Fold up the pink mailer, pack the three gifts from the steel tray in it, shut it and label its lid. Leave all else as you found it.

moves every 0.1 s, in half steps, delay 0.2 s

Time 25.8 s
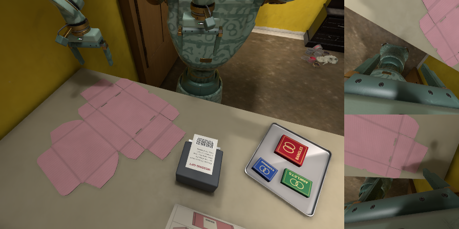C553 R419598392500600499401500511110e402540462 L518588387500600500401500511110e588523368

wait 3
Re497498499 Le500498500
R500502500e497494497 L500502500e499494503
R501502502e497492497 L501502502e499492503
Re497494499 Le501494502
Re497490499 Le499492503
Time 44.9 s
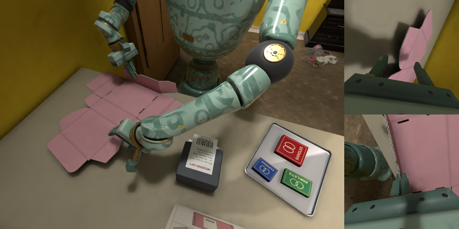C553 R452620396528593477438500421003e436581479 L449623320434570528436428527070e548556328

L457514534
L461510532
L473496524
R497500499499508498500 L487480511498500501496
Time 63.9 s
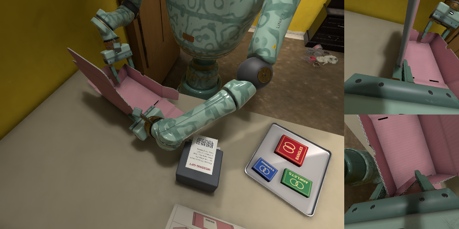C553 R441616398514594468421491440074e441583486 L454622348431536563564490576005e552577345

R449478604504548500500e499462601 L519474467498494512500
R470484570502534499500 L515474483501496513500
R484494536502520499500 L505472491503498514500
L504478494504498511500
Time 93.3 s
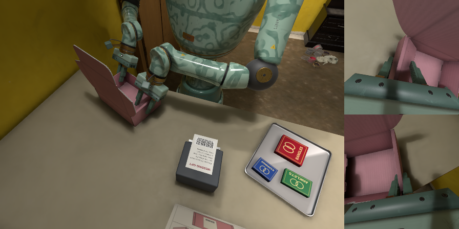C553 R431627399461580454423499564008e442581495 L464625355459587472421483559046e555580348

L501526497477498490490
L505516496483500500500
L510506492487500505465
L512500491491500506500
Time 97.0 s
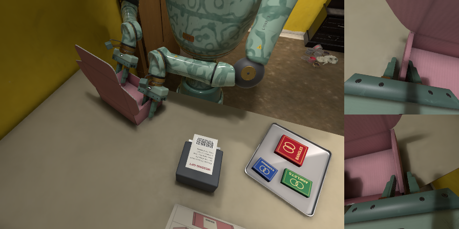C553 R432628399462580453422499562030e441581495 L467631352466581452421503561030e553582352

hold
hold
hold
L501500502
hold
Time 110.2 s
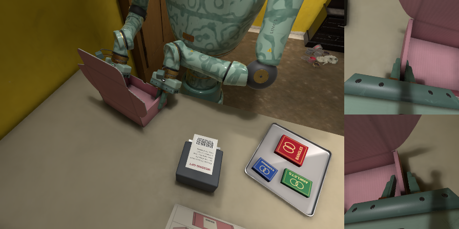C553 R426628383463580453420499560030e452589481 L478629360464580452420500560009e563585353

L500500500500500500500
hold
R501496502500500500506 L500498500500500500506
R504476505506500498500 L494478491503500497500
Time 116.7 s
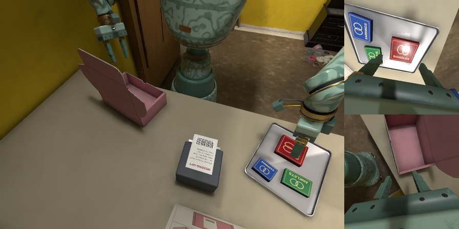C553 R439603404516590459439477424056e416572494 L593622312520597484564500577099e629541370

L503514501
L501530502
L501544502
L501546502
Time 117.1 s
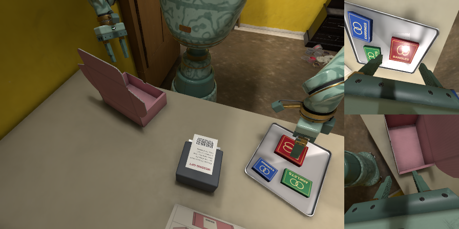C553 R439603404516590459439477424056e416572494 L594624312520597484564500577099e628543371

L501538502
L500524500
L500510500
hold
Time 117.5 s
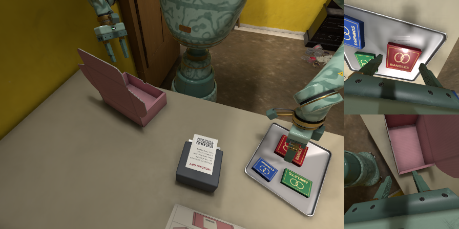C553 R439603404516590459439477424056e416572494 L594633312520597484564500577099e626548371

L501500502500498500500
L501500502500498500497
hold
L498498501500500500497
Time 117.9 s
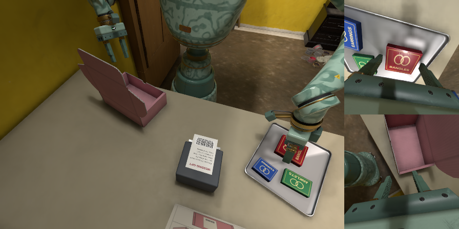C553 R439603404516590459439477424056e416572494 L594633312520597484563500577099e625549371

hold
L500500500500500500497
hold
L500498500500500500497
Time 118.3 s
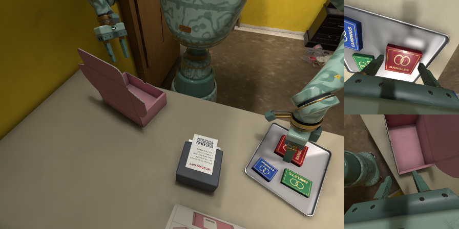C553 R439603404516590459439477424056e416572494 L594633312520597484563500578090e625549371

hold
L500498500498500501497
hold
L501500502500500500497
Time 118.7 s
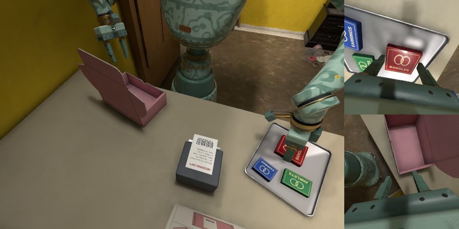C553 R439603404516590459439477424056e416572494 L594633312520597484563500578084e626549371

hold
L501500502500500500497
hold
hold
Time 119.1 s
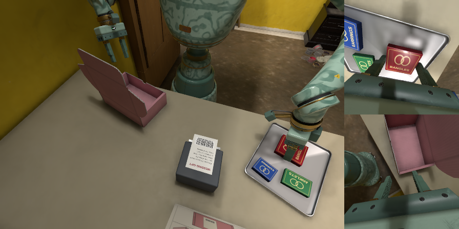C553 R439603404516590459439477424056e416572494 L594633312520597483563500578081e626548371

hold
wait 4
L500478500
L498454501
L484430508500504500500
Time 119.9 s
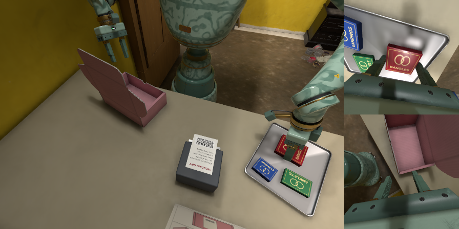C553 R439603404516590459439477424056e416572494 L594632312520597483563500577080e626547371

L463416521502508499500
L432424535502518499500
L406444546500526500500
L392458553500530500500
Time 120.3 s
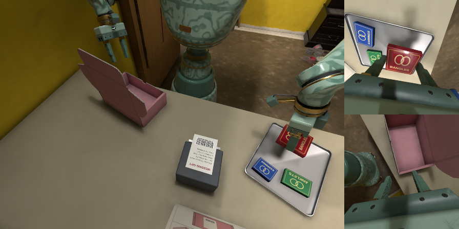C553 R439603404516590459439477424056e416572494 L586616317519597482569500573080e629539370

L389466557502530499500
L387474557502530499500
L386480556500532500500
L385484556500532500500
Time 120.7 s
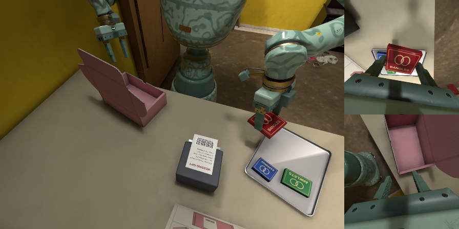C553 R439603404516590459439477424056e416572494 L562608329515597478583500555080e621547366

L385488558500532500500
L385494556501534502500e411552481
L383500557501534502500e402550487
L385504558502534499500e398542491
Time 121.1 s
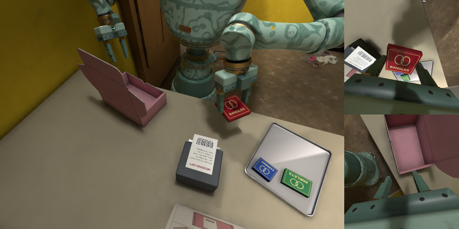C553 R439603404516590459439477424056e416572494 L536605341509596475595500533080e603559361

L387506557500536500500e398536497
L383508559501536502500e394536505
L385512556501536502500e396532515
L383514557501538502500e396528524
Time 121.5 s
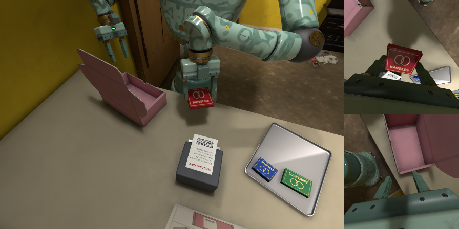C553 R439603404516590459439477424056e416572494 L511606354502596474600500507080e580568360

L385514558500538500500e398524531
L386514560500538500500e401518537
L384514561501538502500e404512540
L387512557501538502500e410502540
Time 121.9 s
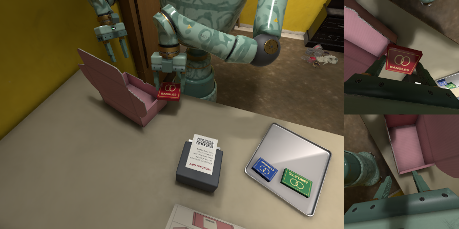C553 R439603404516590459439477424056e416572494 L485609366495596474597499477080e557573366

L387510557501538502500
L395506554501536502500
L408504549501532504500
L431502538503526503500
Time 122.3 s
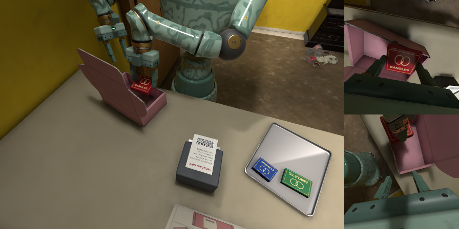C553 R439603404516590459439477424056e416572494 L460611379488597476587499451080e537571375

L453502523501518502500
L477502511501508502500
hold
hold
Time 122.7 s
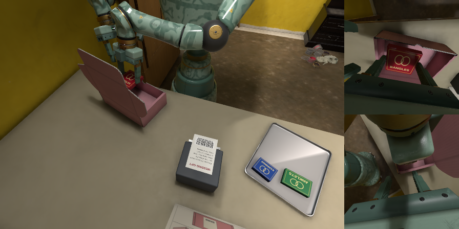C553 R439603404516590459439477424056e416572494 L449612385485597479579499439080e528568379

hold
hold
hold
Re513512499
Re533532496
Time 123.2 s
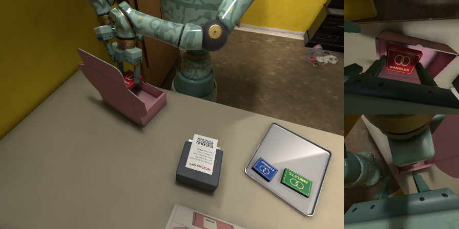C553 R439603404517590459439477424056e416572494 L449612385484597479580500439080e528568379

Re550546491
Re558550488
Re562548484 L500498500
Re556538484
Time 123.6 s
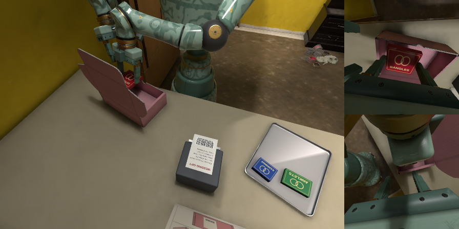C553 R439603404517590459439477424056e425581493 L449612385484597479580500439080e528568379

hold
hold
hold
R481506507 L496516495
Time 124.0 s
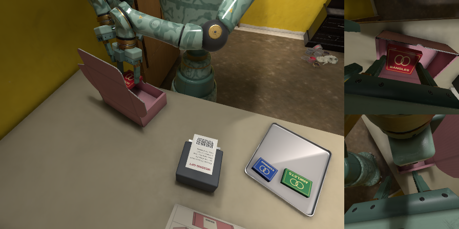C553 R439603404517590459439477424056e432586491 L449612385484597479580500439080e528567379

R461512515 L491536488
R455514518e497496520 L486554482
R465510514e501498514 L486564480
R481506507 L490566485
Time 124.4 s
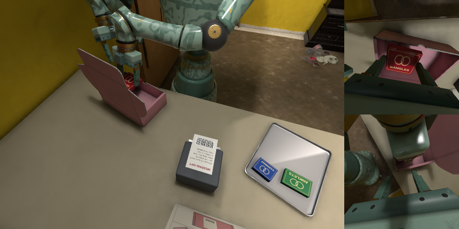C553 R434605406516590459439477424056e431585494 L447617383484597479580500439080e527568381

R494502502 L495558493
L499542498
L501526502
L501512502
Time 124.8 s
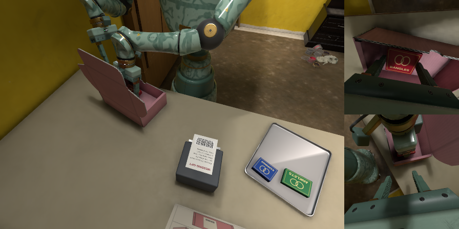C553 R430606407516590459439477424056e431585495 L445631380485597479579500439080e526569384

L503508501500500500514
hold
hold
hold
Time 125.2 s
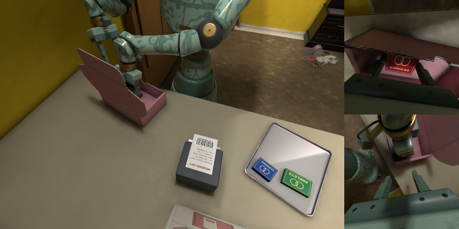C553 R430606407516590459439476424056e432585495 L445633381484597479579500439095e526569384

L500496500
hold
hold
hold
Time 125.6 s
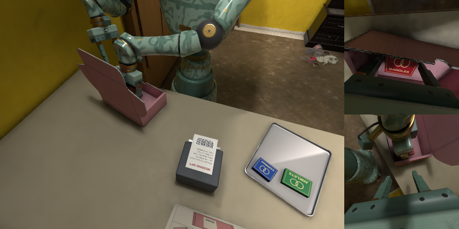C553 R430606407516590459439476424056e431585495 L445633380484597479579500439095e526569384

L508470503
L516438507
L524408508
L534396504500498500469
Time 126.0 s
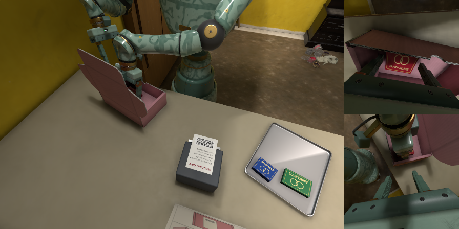C553 R430606407516590459439476424056e431585495 L447627381484596479579500439095e528569382

L560410477500486500500
L585438449502472499500
L601464430502464499500
L607478421499460498500
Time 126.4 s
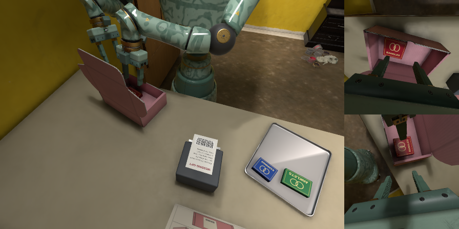C553 R430606407516590459439476424056e431585495 L459608376485596478585501448064e537569373

L608482419499460498500
L608482419501460497500e589492458
L610482420502460499500e590488462
L611482422500462500500e592482466
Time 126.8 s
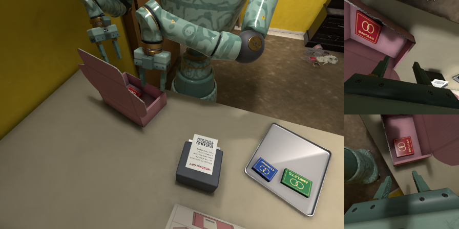C553 R430606407516590459439476424056e431585495 L482604359492597475597501475064e556569363

L610484420499462498500e592476472
L610486420501462497500e591472479
L611490422501462497500e589472486
L611496422499462498500e586476494
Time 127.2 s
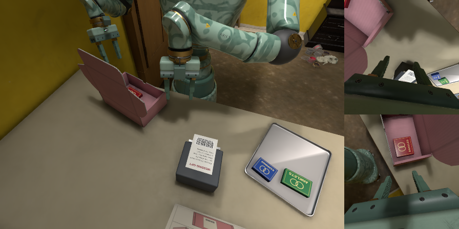C553 R430606407516590459439476424056e431585495 L505601342499597474600502503064e577565358

L609502423500462500500e580478501
L607510423500462500500e574480507
L605518424499464498500e565484511
L604528425499466498500
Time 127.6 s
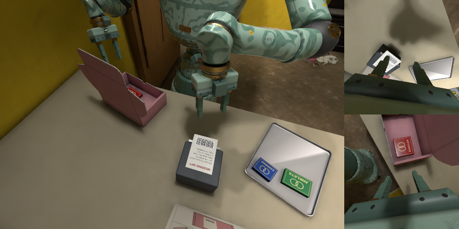C553 R430606407516590459439476424056e431585495 L529602324507597476595501531064e595560358

L602540425499466498500
L596548428497466499500
L586552436497470499500
L573552445499474498500
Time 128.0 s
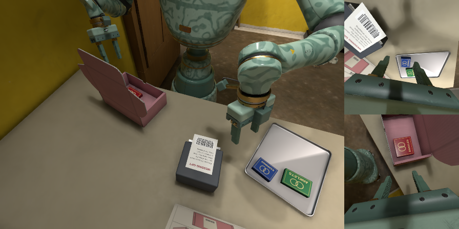C553 R430606407516590459439476424056e431585495 L549609310513597478585500552064e603558360

L555544459499480498500
L535532473498488501500
L516516487498494501500
hold
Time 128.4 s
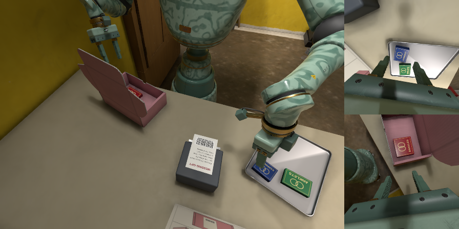C553 R430606407516590459439476424056e431585495 L564620298517597481574500567064e605559361

hold
hold
L499516498
L499534496
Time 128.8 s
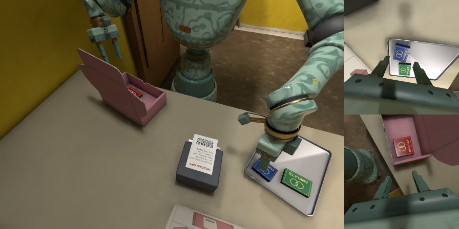C553 R430606407516590459439476424056e431585495 L564620298517597481574500568064e604559361

L499544498
L499548498
L500538500
L500524500
